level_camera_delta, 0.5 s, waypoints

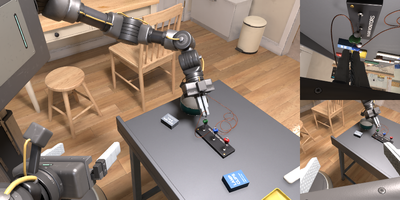R -120 391 297, 26 45 86, 96 -24 -17, 110. L 207 674 685, 25 62 -75, 95 0 32, 5. Camera 778, 0 67 75, 100 0 0

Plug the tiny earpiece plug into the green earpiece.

R500500500 L502506502500499500495
